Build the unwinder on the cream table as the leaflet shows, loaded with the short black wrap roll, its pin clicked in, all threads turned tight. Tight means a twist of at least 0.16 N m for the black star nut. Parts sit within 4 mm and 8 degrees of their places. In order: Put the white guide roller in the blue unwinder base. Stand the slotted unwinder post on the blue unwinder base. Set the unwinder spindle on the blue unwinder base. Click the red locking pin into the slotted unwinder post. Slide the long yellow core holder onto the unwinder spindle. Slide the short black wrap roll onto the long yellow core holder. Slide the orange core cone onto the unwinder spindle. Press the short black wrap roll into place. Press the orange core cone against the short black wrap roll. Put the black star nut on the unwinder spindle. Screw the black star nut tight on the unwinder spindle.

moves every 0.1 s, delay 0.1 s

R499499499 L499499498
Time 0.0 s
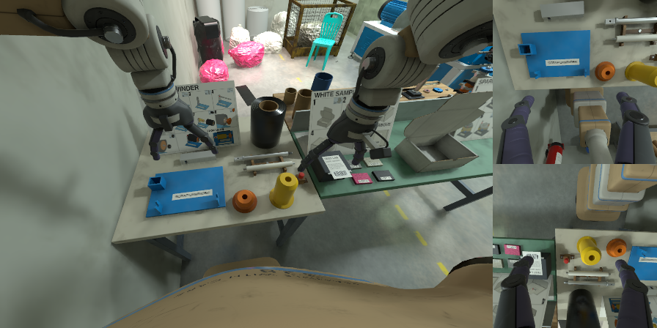C552 R555582316500600500401500485126t500426646i500574647e602495295 L462578322500600500599500515126t500575646i500426647e424496283 E492552

B500496496
B500487484
B501474469
B501462455
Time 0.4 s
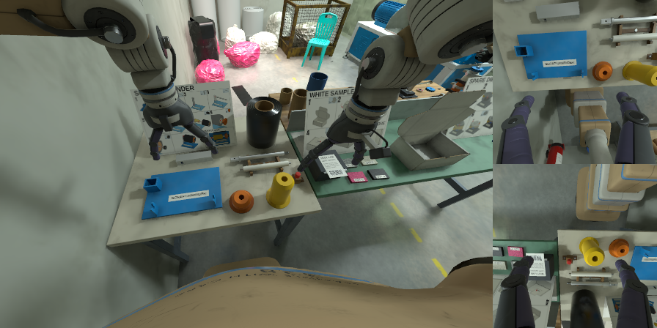C552 R555581316501600500401500485126t500426646i500574647e602495296 L462578322501600500599499515126t500575646i500426647e424496282 E492552

R506500499 B500452442
B499445433
B499439427
B499439426
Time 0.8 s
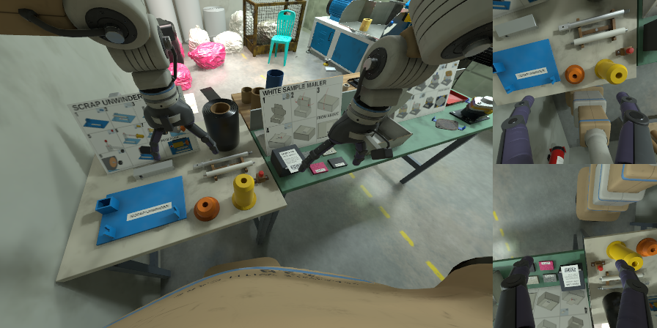C552 R555582315500600500401500485126t500426646i500574647e598495297 L462578322500600500599500515126t500575646i500426647e420496280 E492552

B499442429
B499447437
B499454446
B500465458
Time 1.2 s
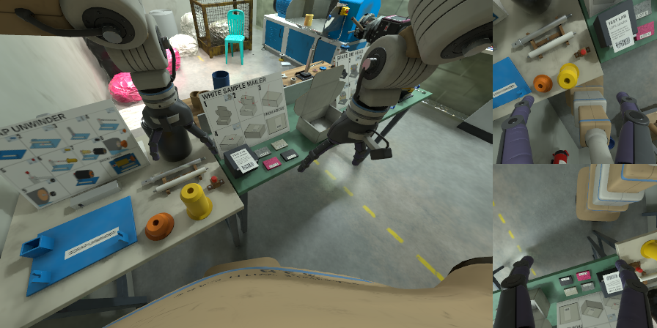C552 R554582315500600500401500485126t500426646i500574647e598495296 L462578322500600500599500515126t500575646i500426647e419496281 E492552

B500479474
hold
hold
hold
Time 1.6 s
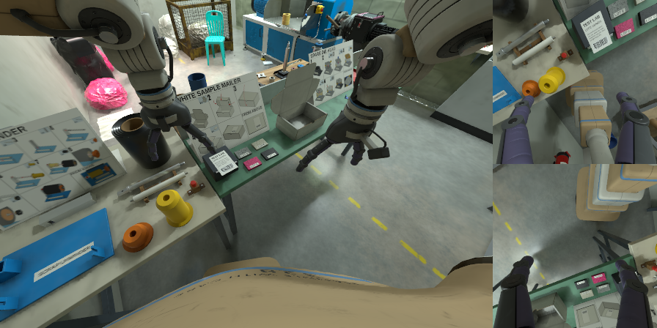C552 R553582316500600500401500485126t500426646i500574647e600494295 L460578322500600500599500515126t500575646i500426647e421496283 E492552

hold
hold
hold
hold
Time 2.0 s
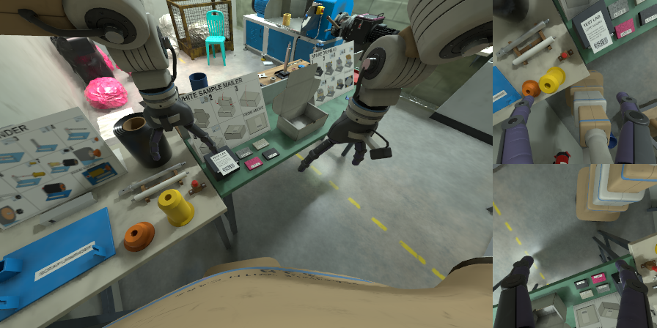C552 R555582316500600500401500485126t500426646i500574647e602495295 L462578322500600500599500515126t500575646i500426647e424496283 E492552

hold
E504500
E522499
E552497
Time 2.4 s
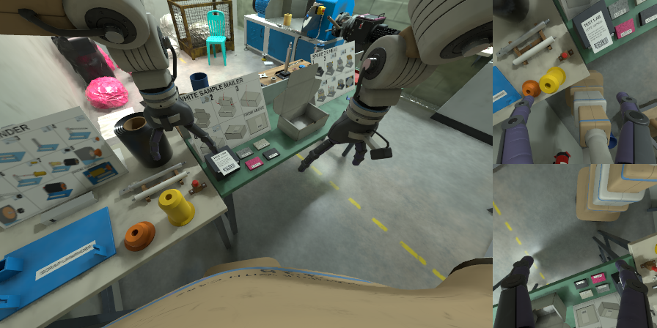C552 R555582315500600500401500486126t500426646i500574647e603495294 L463578322500600500599500514126t500575646i500426647e424496284 E492552

E588495
E616494
E633493
E635493
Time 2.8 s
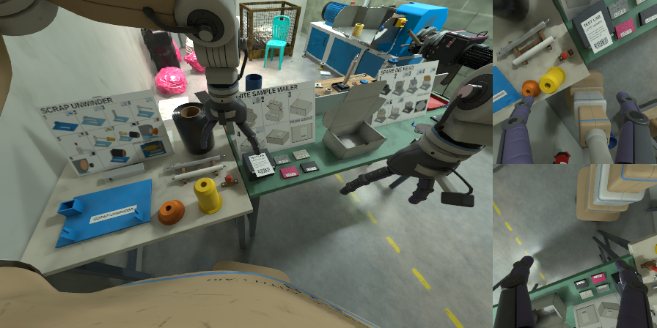C551 R581582291500600500402500522126t500426646i500574647e618495254 L497579330500600500598500478126t500575646i500426647e448496308 E513551

E622493
E593495
E556497
hold
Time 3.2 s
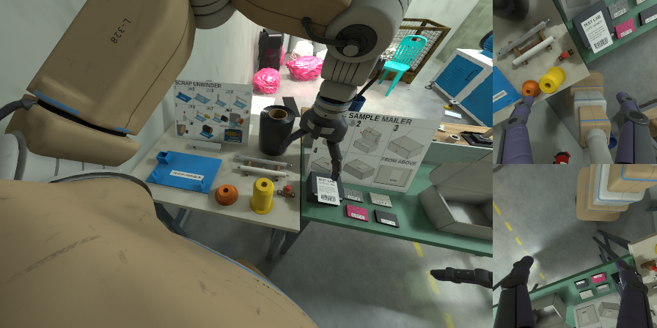C550 R599583246500600500424500565126t500426646i500574647e615496196 L544579320500600500576500435126t500575646i500426647e490497324 E541549

hold
hold
hold
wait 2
L503513504500495499500t500493500i500507500
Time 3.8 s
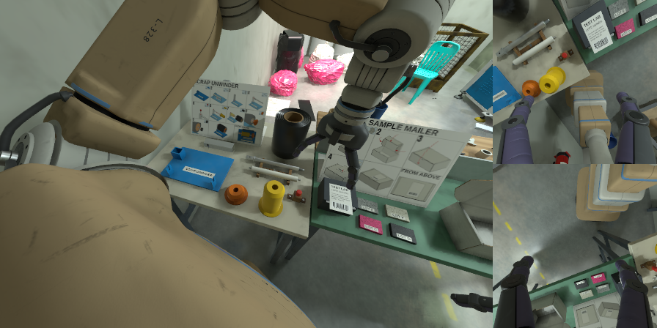C549 R600583240500600500428500569126t500426646i500574647e613496190 L549579318500600500572500430126t500575646i500426647e495497324 E544549

L508528510500490498500t500488500i500512500
R499499500 L512540516499485498500t500489500i500511500
L513545519499482497500t500491500i500511500
L512546521499481497500t500493500i500511500
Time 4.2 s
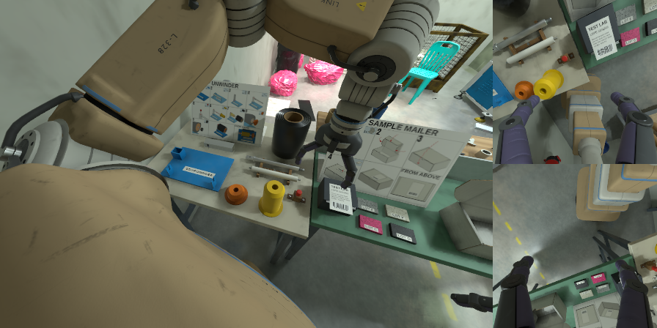C549 R600583240500600500428500569126t500426646i500574647e613496190 L552589321501600499580498440110t500564646i500437647e498504327 E544549

L510542522499480496500t500495500i500511500
L507537523499480496500t500495500i500511500
L505532523499480496500t500494500i500511500
L503528524498480496500t500493500i500511500
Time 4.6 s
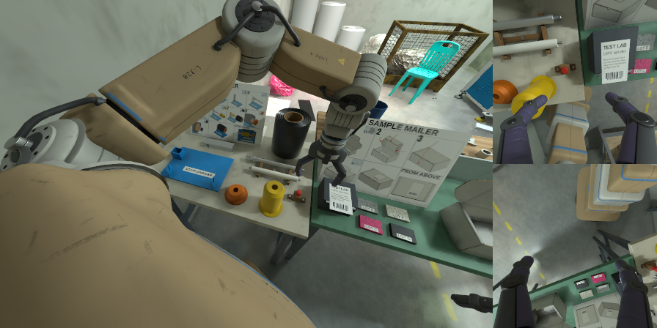C549 R600583240500600500428500569126t500426646i500574647e613496189 L557608330505600498594494465090t500556646i500449647e502518331 E544549

L500523523498480497500t500492500i500511500
L497518522498481497500t500492500i500512500
L495516522498480497500t500492500i500512500
L493512523497480497500t500492500i500505500
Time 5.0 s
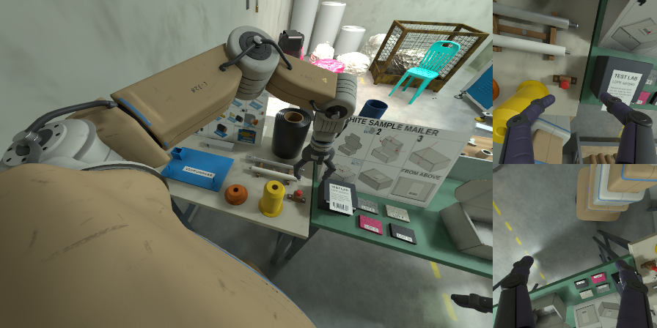C549 R600583240500600500428500569126t500426646i500574647e613496189 L558618340510599497599490493068t500547646i500462647e501527335 E544549

L491509521497481497500t500492500i500505500
L489506520497481497500t500489500
L487504519497481498500t500498499i500506499
L486502519497480498500t500489498i500518495
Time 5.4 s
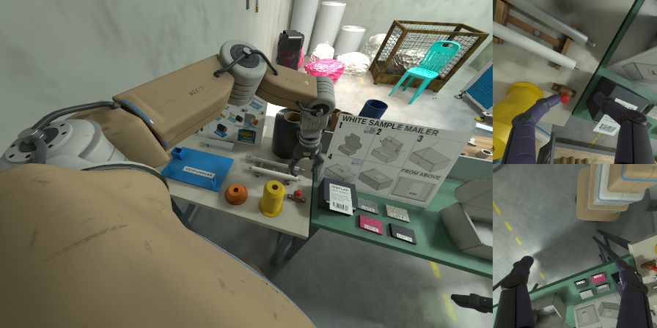C549 R600583240500600500428500569126t500426646i500574647e613496189 L555623349514599496597487522050t500536646i500470647e495533340 E544549

L485502518496480498500t500496499i500505499
L483501516496481498500t500487497i500513496
L481500515496481498500t500500501i500490502
L480501514496481498500
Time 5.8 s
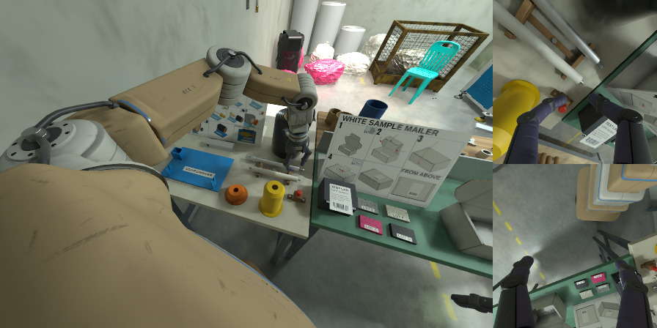C549 R600583240500600500428500569126t500426646i500574647e613496189 L550624357518598495586486549031t500528645i500480645e488535345 E544549

L480502512495481498500
L479503511495481498500i500495501
L479505509495481498500
L478507508494480498500
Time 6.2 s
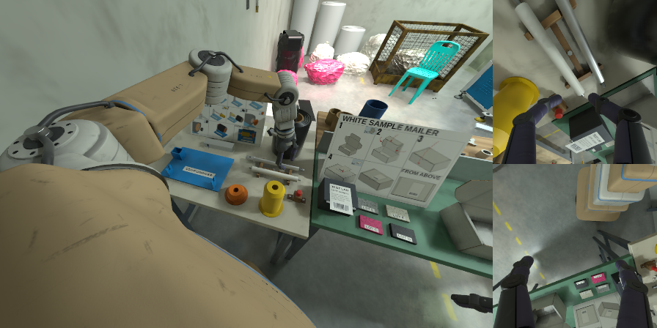C549 R600583240500600500428500569126t500426646i500574647e613496189 L542626363523597494569488572041t500529646i500471646e478538349 E544549

L478509506494481498500
L478513504494482498500
L480515502495483499500
L483513500496485499500
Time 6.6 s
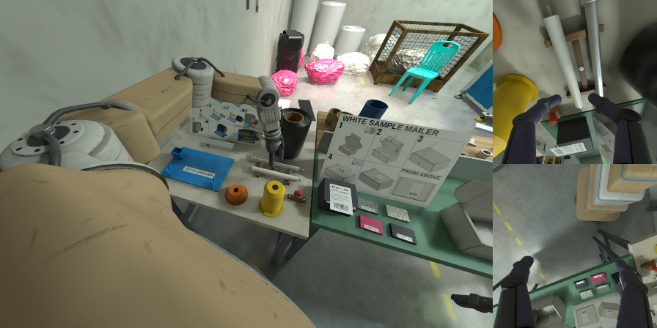C549 R600583240500600500428500569126t500426646i500574647e613496189 L533630366527596493546493589042t500529646i500471646e467542352 E544549

L488509499497490499500
L493505499498495499500
L497502499499498500500
L499500499500499500500
